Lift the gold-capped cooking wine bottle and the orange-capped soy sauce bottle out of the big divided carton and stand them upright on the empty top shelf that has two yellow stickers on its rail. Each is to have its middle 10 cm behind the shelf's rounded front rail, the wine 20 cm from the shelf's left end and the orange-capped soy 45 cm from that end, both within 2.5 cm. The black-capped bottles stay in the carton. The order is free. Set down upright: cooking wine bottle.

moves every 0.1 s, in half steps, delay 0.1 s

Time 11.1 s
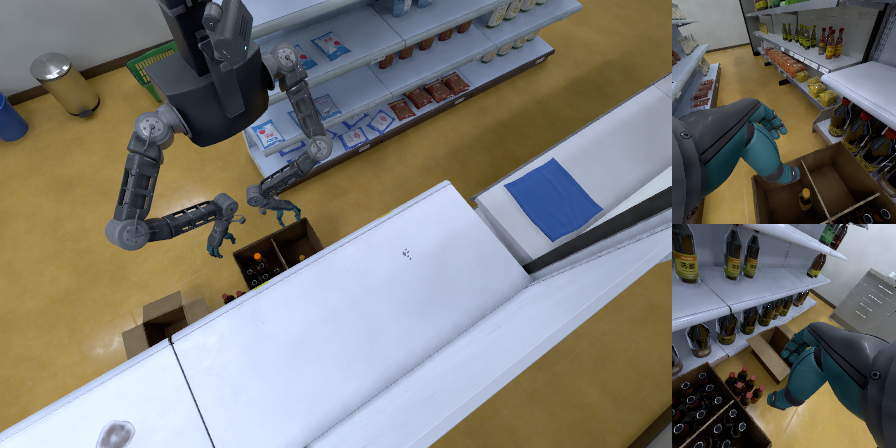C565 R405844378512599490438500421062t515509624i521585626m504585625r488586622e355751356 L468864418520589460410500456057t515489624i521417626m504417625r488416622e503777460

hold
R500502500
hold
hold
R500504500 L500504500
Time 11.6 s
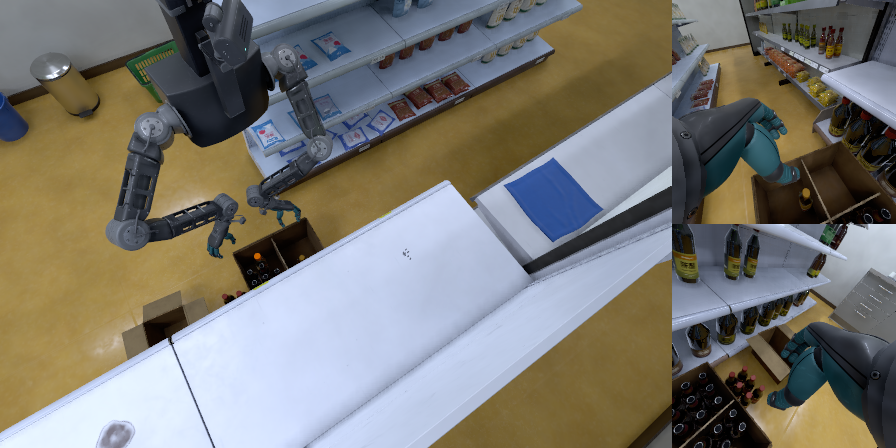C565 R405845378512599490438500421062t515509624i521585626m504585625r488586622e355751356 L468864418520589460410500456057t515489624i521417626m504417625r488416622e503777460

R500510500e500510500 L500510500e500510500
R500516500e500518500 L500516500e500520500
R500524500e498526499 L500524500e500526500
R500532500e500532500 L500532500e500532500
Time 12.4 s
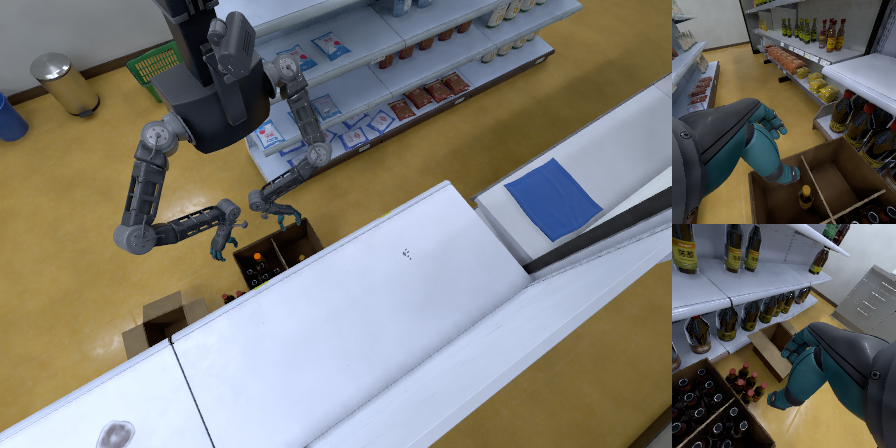C565 R405858378512599490438500421062t515509624i521585626m504585625r488586622e356764356 L468878418520589460410500456057t515489624i521417626m504417625r488416622e502789461

R500538500e500540500 L500538500e500540500
R500536500e498538499 L500536500e501540498
R500544500e500542500 L500542500e500542500
R500542500e500542500 L500542500e500542500
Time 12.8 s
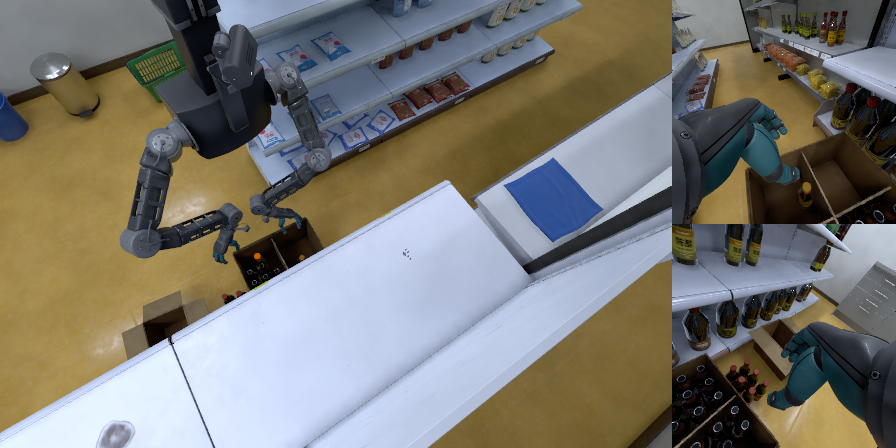C565 R405867378512599490438500421062t515509624i521585626m504585625r488586622e356773356 L468887418520589460410500456057t515489624i521417626m504417625r488416622e502798461

R500540500e500542500 L500542500e500542500
R500542500e500542500 L500542500e500542500
R500542500e500542500 L500540500e500542500
R500542500e500542500 L500542500e500542500
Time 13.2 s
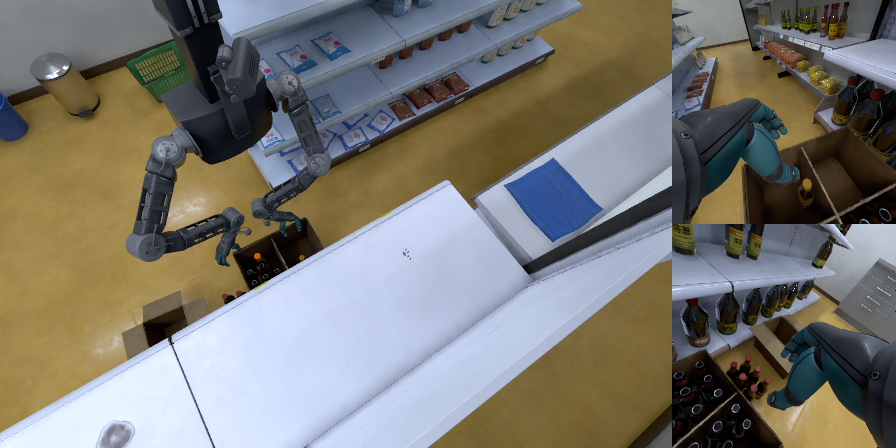C565 R405876378512599490438500421062t515509624i521585626m504585625r488586622e356782356 L468896418520589460410500456057t515489624i521417626m504417625r488416622e502807461

R500540500e500542500 L500542500e500542500
R500544500e500542500 L500544500e500542500
R500542500e500542500 L500542500e500542500
R500544500e500542500 L500542500e500542500
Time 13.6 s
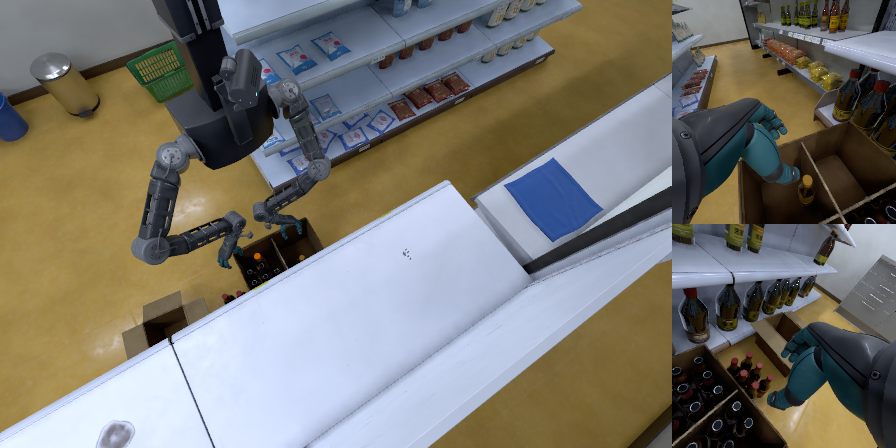C565 R405885378512599490438500421062t515509624i521585626m504585625r488586622e356791356 L468905418520589460410500456057t515489624i521417626m504417625r488416622e502816461

R500542500e500542500 L500540500e500542500
R500540500e500540500 L500540500e500540500
R500538500e498538499 L500538500e500540500
R500540500e500540500 L500540500e500540500
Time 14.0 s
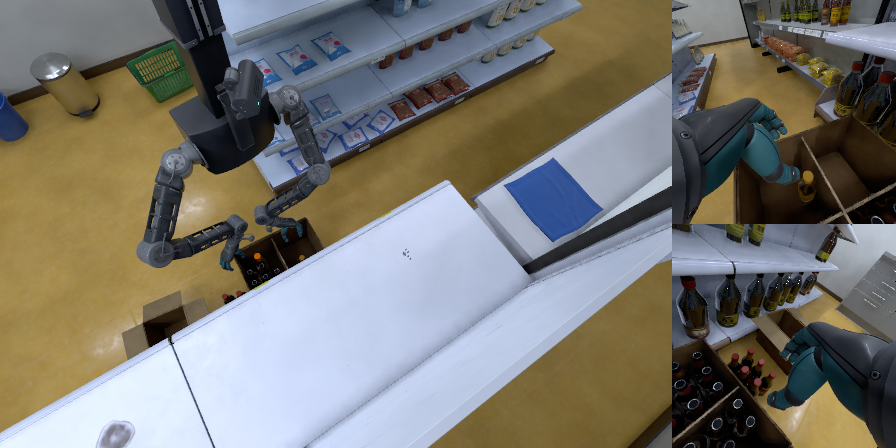C565 R405894378512599490438500421062t515509624i521585626m504585625r488586622e356800356 L468914418520589460410500456057t515489624i521417626m504417625r488416622e502825461

R500540500e500540500 L500540500e500540500
R500540500e500540500 L500542500e500540500
R500540500e500542500 L500542500e500540500
R500542500e500542500 L500542500e500542500
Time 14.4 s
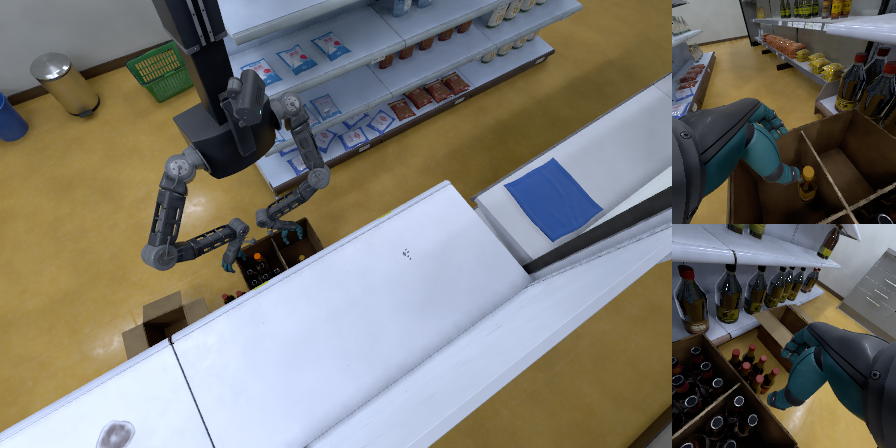C565 R405903378512599490438500421062t515509624i521585626m504585625r488586622e356809356 L468923418520589460410500456057t515489624i521417626m504417625r488416622e502834461

R500540500e500542500 L500540500e500540500
R500540500e500540500 L500540500e500540500
R500538500e500540500 L500538500e500540500
R500540500e500540500 L500540500e500540500
